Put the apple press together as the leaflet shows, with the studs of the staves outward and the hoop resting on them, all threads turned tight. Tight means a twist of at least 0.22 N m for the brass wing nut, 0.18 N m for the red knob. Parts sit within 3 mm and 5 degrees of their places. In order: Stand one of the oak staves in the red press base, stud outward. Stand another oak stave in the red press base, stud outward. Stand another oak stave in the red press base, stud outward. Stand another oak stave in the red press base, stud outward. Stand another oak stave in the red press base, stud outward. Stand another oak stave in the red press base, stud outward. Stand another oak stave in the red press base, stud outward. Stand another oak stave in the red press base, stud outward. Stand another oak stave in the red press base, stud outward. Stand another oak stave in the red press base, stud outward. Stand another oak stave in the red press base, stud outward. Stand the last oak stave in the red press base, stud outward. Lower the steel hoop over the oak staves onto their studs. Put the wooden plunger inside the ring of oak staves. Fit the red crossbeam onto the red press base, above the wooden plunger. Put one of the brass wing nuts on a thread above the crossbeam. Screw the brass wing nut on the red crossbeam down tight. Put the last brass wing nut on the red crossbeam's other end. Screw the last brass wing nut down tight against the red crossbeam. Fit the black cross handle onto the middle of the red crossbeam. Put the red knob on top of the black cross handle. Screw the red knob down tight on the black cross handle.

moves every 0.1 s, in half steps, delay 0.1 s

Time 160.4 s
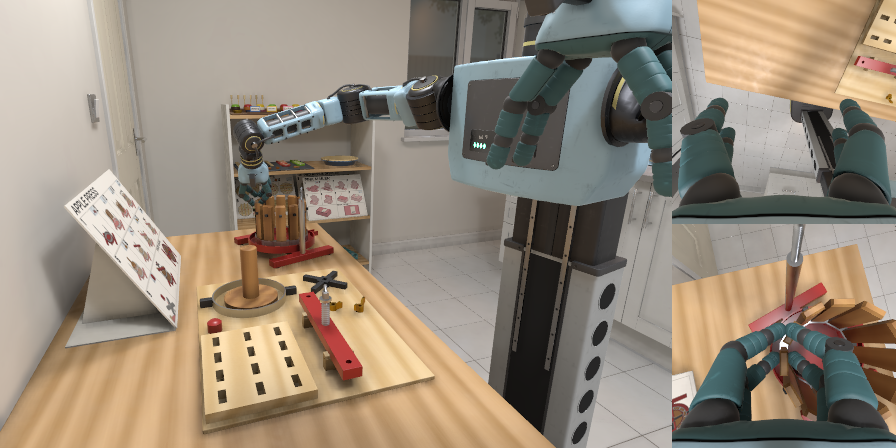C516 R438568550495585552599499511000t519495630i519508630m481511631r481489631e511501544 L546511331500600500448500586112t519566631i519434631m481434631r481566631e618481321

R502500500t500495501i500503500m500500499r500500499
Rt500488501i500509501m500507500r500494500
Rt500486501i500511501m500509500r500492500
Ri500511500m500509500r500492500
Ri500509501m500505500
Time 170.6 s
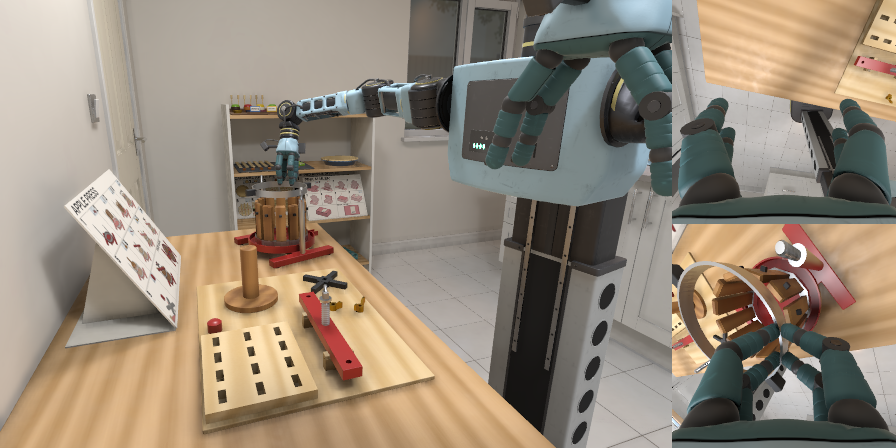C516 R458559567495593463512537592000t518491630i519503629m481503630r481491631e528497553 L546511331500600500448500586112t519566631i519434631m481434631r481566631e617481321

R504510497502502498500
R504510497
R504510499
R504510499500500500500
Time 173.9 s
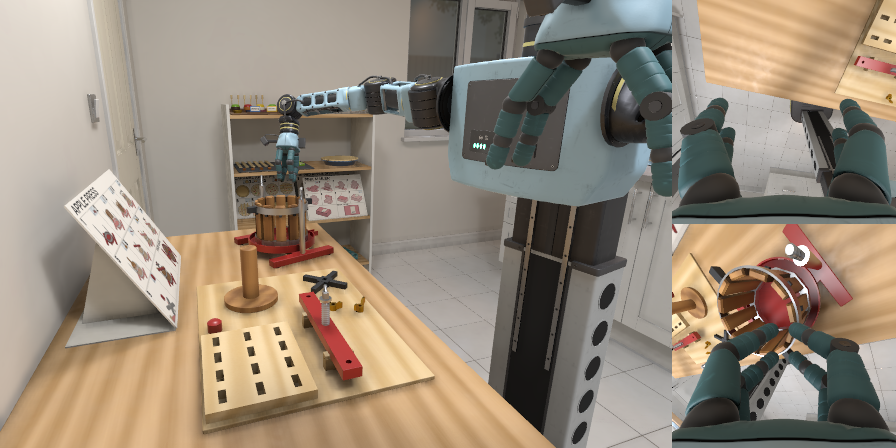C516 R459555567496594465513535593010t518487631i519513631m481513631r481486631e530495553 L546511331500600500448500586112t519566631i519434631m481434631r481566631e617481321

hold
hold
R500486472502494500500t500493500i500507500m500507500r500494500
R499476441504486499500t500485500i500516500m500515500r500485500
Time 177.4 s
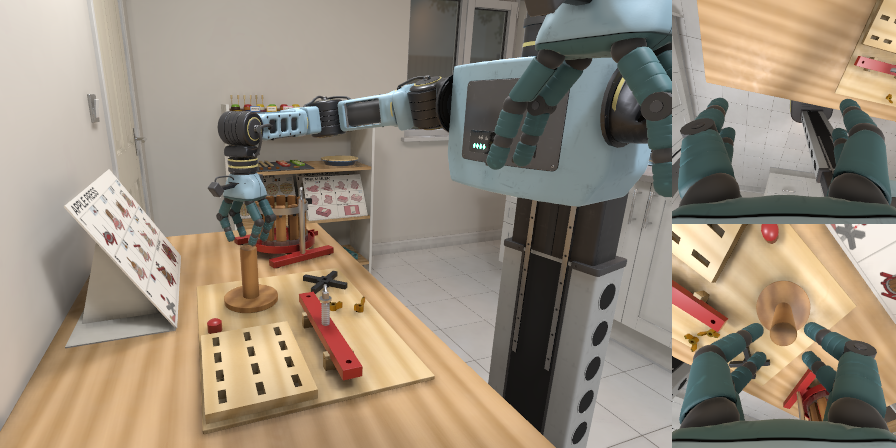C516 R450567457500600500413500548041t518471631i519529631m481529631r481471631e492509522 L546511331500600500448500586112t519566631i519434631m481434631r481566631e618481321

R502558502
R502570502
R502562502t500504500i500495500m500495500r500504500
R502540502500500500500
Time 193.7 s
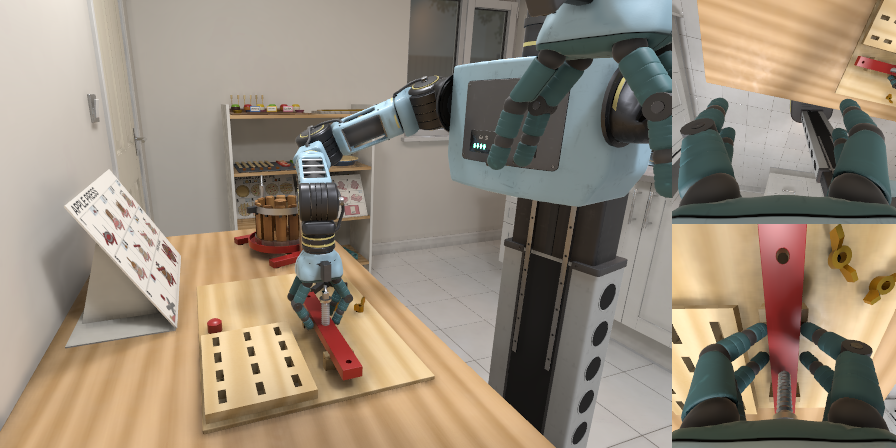C516 R490596424500600500595499533031t519477631i519524631m481525631r481476631e488525499 L546511331500600500448500586112t519566631i519434631m481434631r481566631e618481321

Rt500499500i500498500m500496500r500505500
Rt500499500i500501500m500499501r500499500
Rt500512496i500483494m500484495r500516494
Rt500524490i500467484m500468485r500533484
Rt500531484i500457473m500458474r500543473
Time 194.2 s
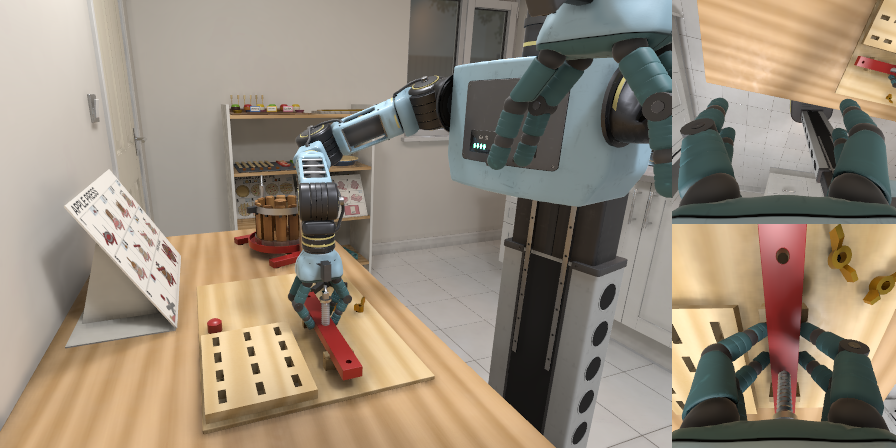C516 R490596424500600500595500533027t519479631i519522631m481522631r481478631e488525499 L546511331500600500448500586112t519566631i519434631m481434631r481566631e618481321

Ri500458474m500459475r500541475
Rt500529486
R502496502t500528486
R502484500
R502468500
R500452500
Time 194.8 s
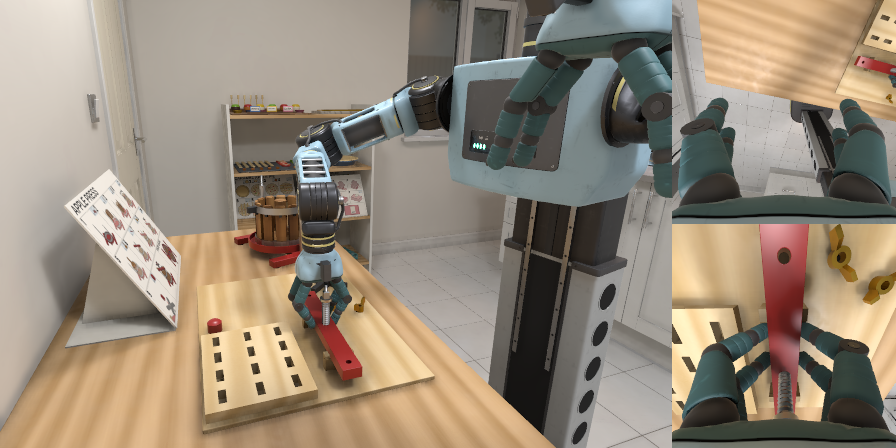C516 R490595424501600500595499532025t519480630i519521631m481521631r481480630e488525499 L546511331500600500448500586112t519566631i519434631m481434631r481566631e618481321

R502444502
R502452502
R502468502
hold
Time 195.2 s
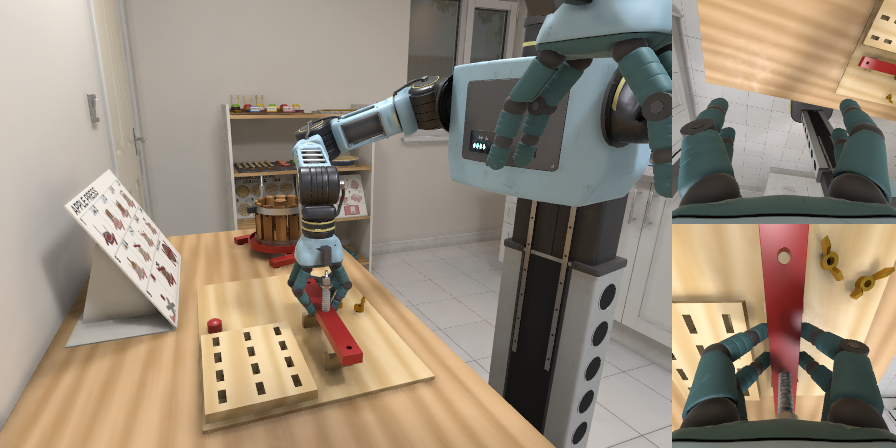C516 R490588424500600501595500533025t519480630i519521631m481521631r481480630e487523499 L546511331500600500448500586112t519566631i519434631m481434631r481566631e618481321

hold
hold
B499499500
B492495500
B479488500
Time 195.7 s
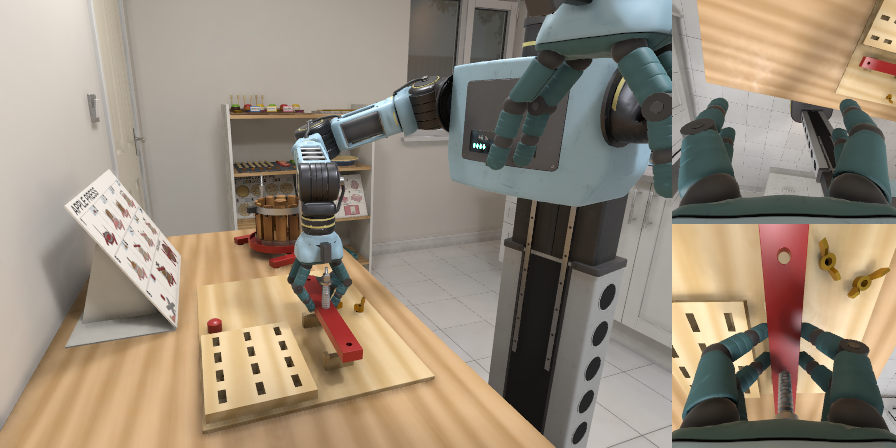C516 R490587424500600501595499533025t519480630i519521631m481521631r481480630e487522499 L546511331500600500448500586112t519566631i519434631m481434631r481566631e618481321

B467481500
B462478500
B465480500
B477486500
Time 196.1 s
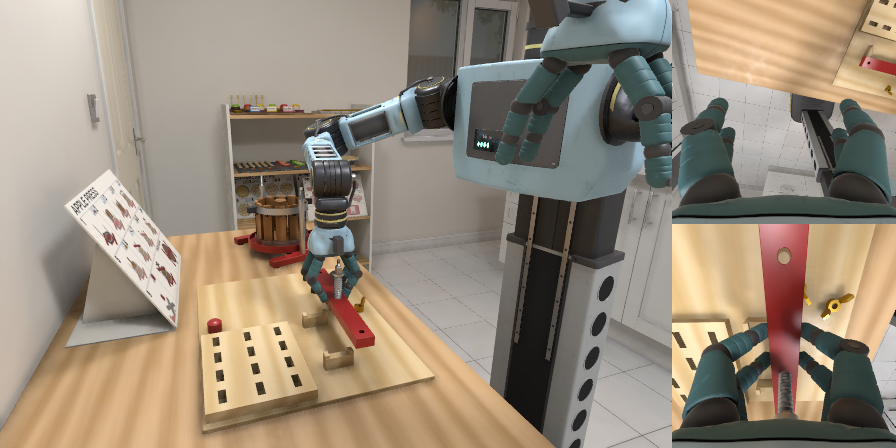C516 R497587436500600501595500532025t519480630i519521631m481521631r481480630e493522512 L553511343500600500448500586112t519566631i519434631m481434631r481566631e625481333

hold
hold
hold
R502494500498500500500
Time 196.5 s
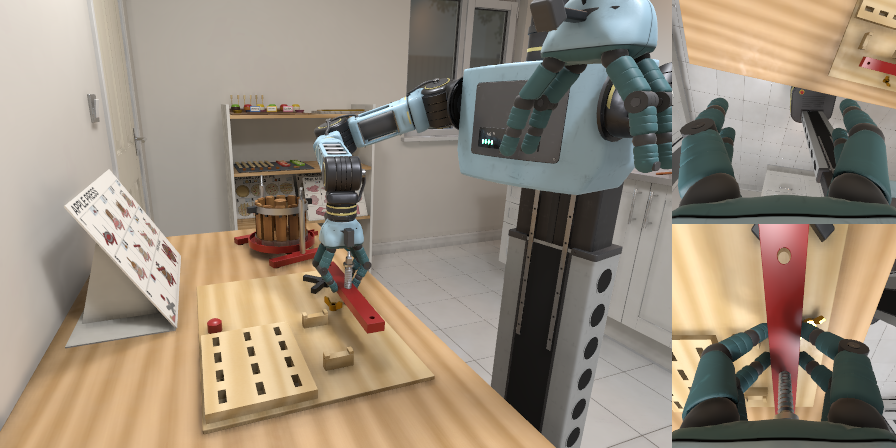C516 R499587442500600501595500533025t519480630i519521631m481521631r481480630e496522517 L556511349500600500449500586112t519566631i519434631m481434631r481566631e627481339

hold
R506492509
hold
hold
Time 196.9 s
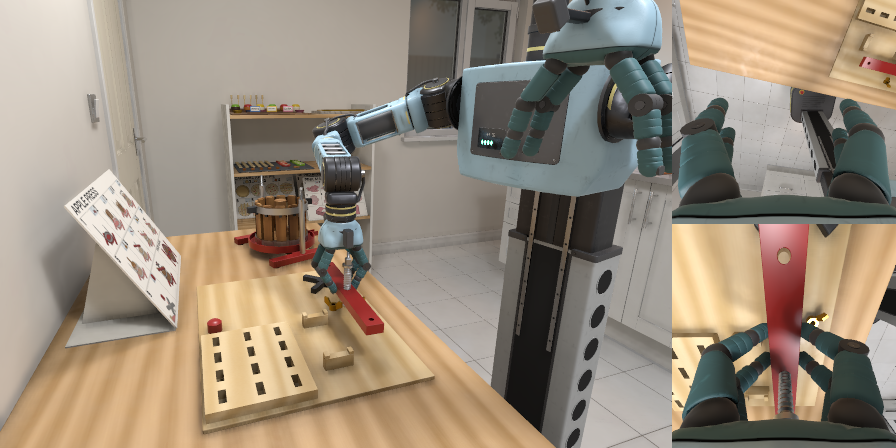C516 R500587442500600500595500533025t519480630i519521631m481521631r481480630e496522518 L556510349500600500448500586112t519566631i519434631m481434631r481566631e628481339

hold
hold
hold
R499468516
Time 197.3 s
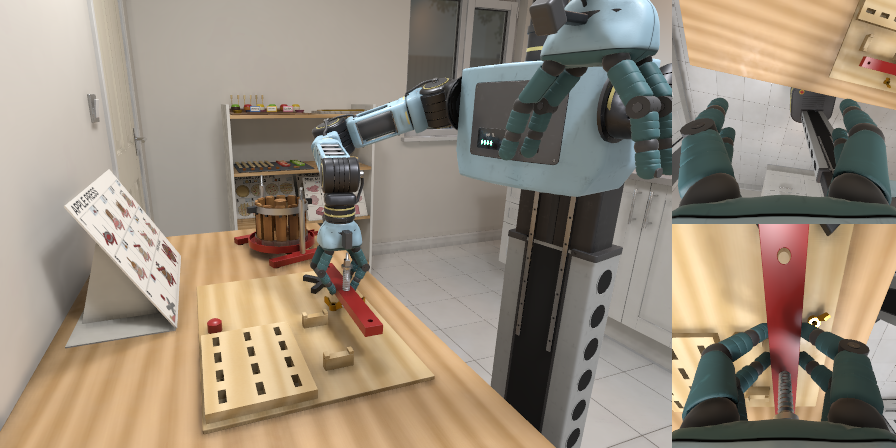C516 R499587441500600500595500533025t519480630i519521631m481521631r481480630e496522517 L556511348500600500448500586112t519566631i519434631m481434631r481566631e627481339

R489442530498498500500
R475416561498494500500
R461404589498492498500
R454402617498490498500
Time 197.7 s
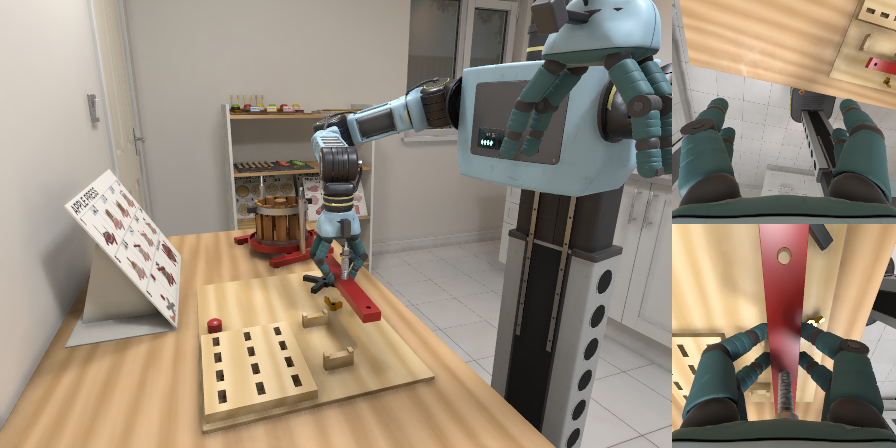C516 R498581445500600500594500534025t519480630i519521631m481521631r481480630e496519522 L556511349500600500448500586112t519566631i519434631m481434631r481566631e627481339

R448402630498490498500t500527487m500459474
R445408638498490500500
R443414641500488500500
R442420643500488500500
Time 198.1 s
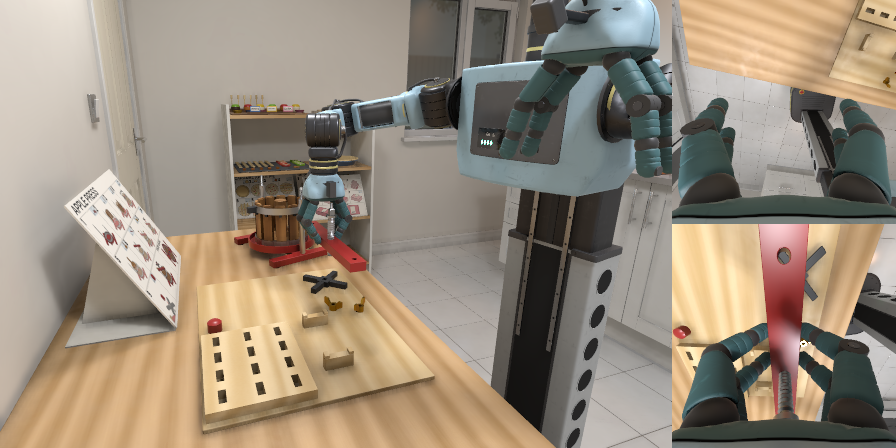C516 R490566464500600499592500538025t519480630i519521631m481521631r481480630e502510540 L556511349500600500448500586112t519566631i519434631m481434631r481566631e627481339

R440426645500488498500
R440428647500488498500
R441432649500488498500
R439434651498486500500
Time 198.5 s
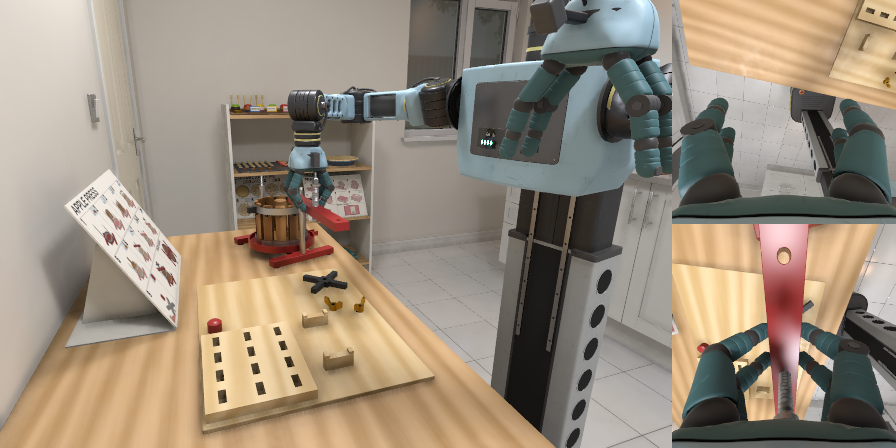C516 R480555486501600499590500544025t519480630i519521631m481521631r481480630e513502556 L556511349500600500448500586112t519566631i519434631m481434631r481566631e627481339

R439438651498486500500
R439440653498488500500
R439444653500488500500
R438450656500488500500e529492518
